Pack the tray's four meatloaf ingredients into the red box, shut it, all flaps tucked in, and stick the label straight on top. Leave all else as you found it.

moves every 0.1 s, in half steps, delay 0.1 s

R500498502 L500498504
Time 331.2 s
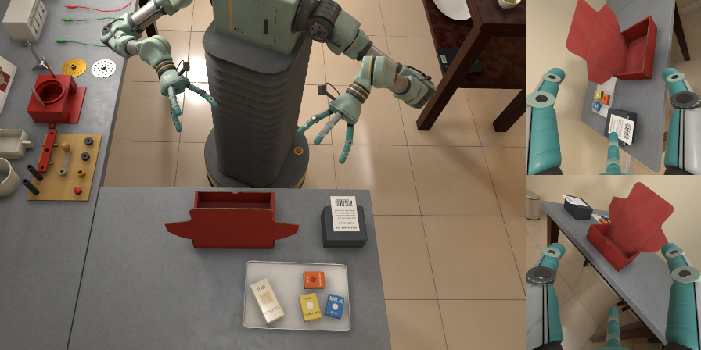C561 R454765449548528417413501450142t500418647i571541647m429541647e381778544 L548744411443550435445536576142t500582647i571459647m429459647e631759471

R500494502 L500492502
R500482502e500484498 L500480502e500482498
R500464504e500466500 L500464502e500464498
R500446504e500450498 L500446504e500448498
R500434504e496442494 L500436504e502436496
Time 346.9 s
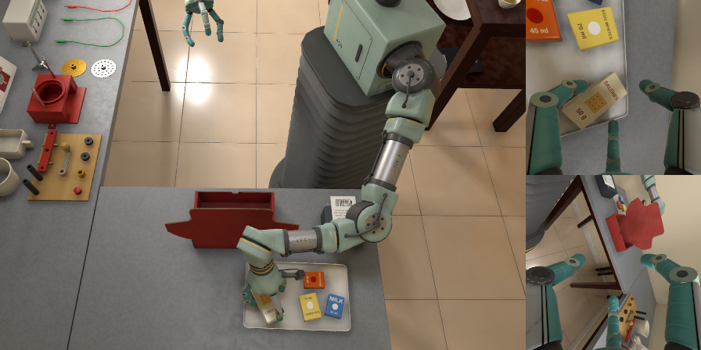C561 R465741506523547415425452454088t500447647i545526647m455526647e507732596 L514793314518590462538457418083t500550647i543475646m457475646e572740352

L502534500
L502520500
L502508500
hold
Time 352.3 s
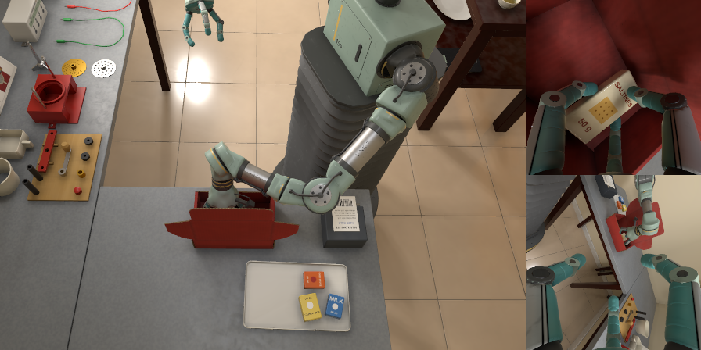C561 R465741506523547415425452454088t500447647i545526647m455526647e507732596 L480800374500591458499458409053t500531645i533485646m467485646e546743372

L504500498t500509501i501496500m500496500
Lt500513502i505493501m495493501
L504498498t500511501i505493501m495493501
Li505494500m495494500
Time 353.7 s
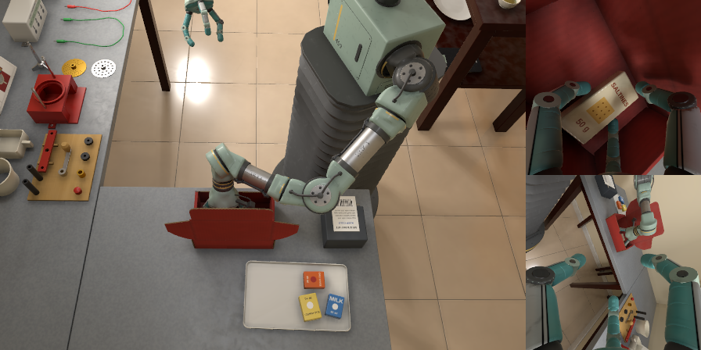C561 R465741506523547415425452454088t500447647i545526647m455526647e507732596 L480801373500590457500457410074t500545647i539477647m461477647e546744372

L504466498
L508440500502498502500t500496499i495503499m505503499
L518424504502494504500t500498500i499501500m501501500
L538422509504484506500t500496499i496503499m504503499
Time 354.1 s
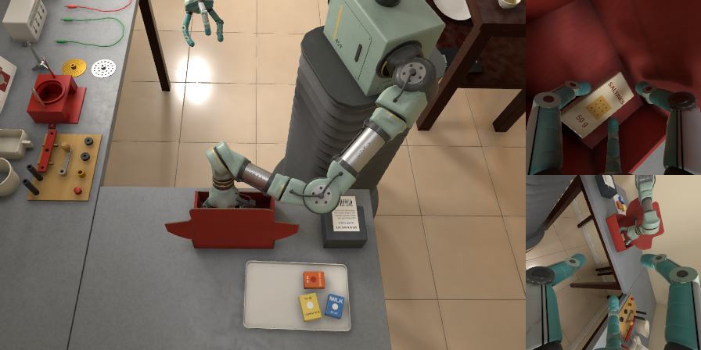C561 R465741506523547415425452454088t500447647i545526647m455526647e507732596 L481796373499591457500457409072t500544647i538478646m462478647e546742370

L556432513508474510500t500501500i501500500m499500500
L572446515510466514500
L582456515512462516500
L590464512512460516500
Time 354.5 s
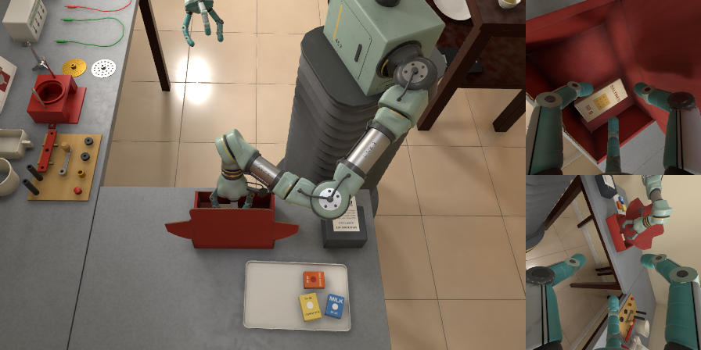C561 R465741506523547415425452454088t500447647i545526647m455526647e507732596 L490783376499592461518462409069t500543646i537479646m464479646e552731359

L594468506512460516500
L596474502512460516500e565472451
L598480498512458516500e571478455
L600488494512458516500e579488459
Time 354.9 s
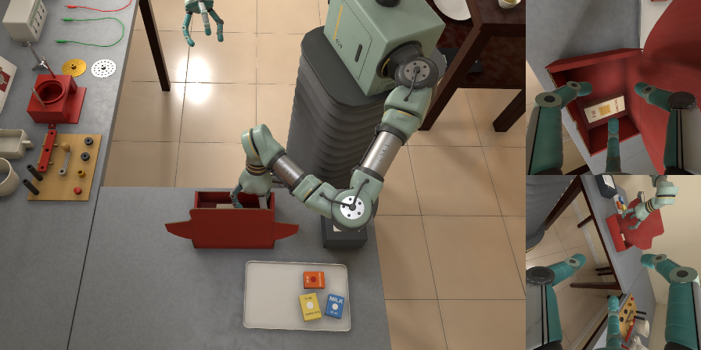C561 R465741506523547415425452454088t500447647i545526647m455526647e507732596 L505778378497594466541470414069t500543646i537479646m463479646e560725352

L600494490510458514500
L602502488508458514500
L602506486508458512500
L600508484506458512500
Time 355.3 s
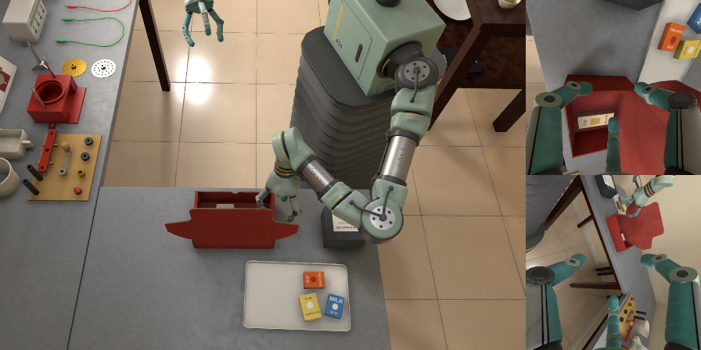C561 R465741506523547415425452454088t500447647i545526647m455526647e507732596 L523777376496596471565481426069t500543646i537479646m463479646e576723345

L596508480506458512500
L590510476504458512500
L585510469502456510500
L573510461502456510500
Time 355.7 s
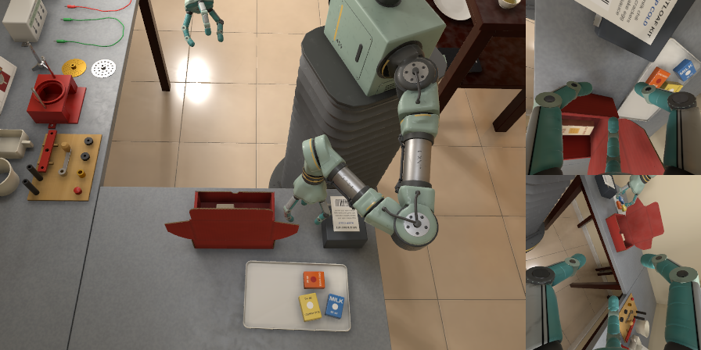C561 R465741506523547415425452454088t500447647i545526647m455526647e507732596 L542779372495596473585490449069t500543646i537479646m463479646e598720340

L561508453500456510500
L545506443498458510500
L531504437496458512500
L517504428496458512500
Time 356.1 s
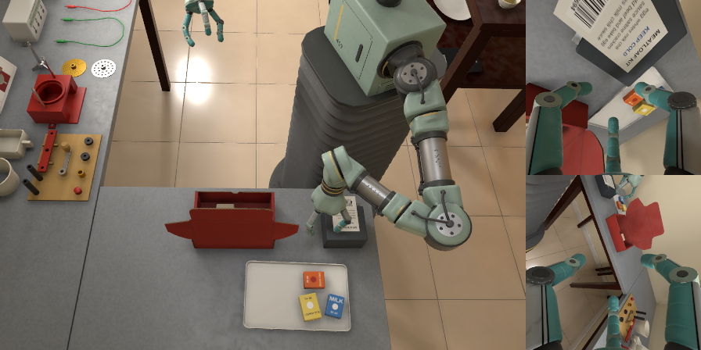C561 R465741506523547415425452454088t500447647i545526647m455526647e507733596 L552781365496596472596495471069t500543646i537479646m463479646e610716339

L509504424496458512500
L499502420494458512500
L493502418494456512500
L487504416492456510500
